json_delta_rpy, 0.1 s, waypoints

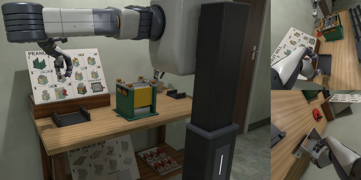R 697 -396 888, 40 -16 -90, 5 99 -16, 24, tips 15 27 124, 24 66 125, 6 66 125, -9 40 66, -21 39 59. L 407 389 1047, 0 0 -100, -57 82 0, 33, tips 15 -23 124, 24 -71 126, 6 -71 125, -10 -40 66, -21 -39 60. Base. Camera -586 644 1261, 81 -52 -28, -54 -84 1

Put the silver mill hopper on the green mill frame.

{"right": {"position": {"x": -1.7, "y": 1.1, "z": -38.0}, "thumb": {"thumb_x": 0.2, "thumb_y": -0.1, "thumb_z": -0.4}, "index": {"index_x": 0.1, "index_y": 0.2, "index_z": 0.0}, "middle": {"middle_x": 0.0, "middle_y": 0.2, "middle_z": 0.1}, "ring": {"ring_x": 0.0, "ring_y": 0.0, "ring_z": 0.1}, "little": {"little_x": 0.1, "little_y": 0.0, "little_z": 0.1}}, "left": {"rotation": {"roll": -0.1, "pitch": 0.1, "yaw": -0.3}, "grip": 0.35, "thumb": {"thumb_x": -0.1, "thumb_y": -0.1, "thumb_z": 0.0}, "index": {"index_x": 0.2, "index_y": -0.6, "index_z": -0.8}, "middle": {"middle_x": 0.0, "middle_y": -0.4, "middle_z": -0.2}, "ring": {"ring_x": 0.0, "ring_y": 0.0, "ring_z": 0.2}, "little": {"little_x": 0.2, "little_y": 0.0, "little_z": 0.0}}, "base": {"forward": -0.1, "left": 0.0, "turn_left": 0.0}}
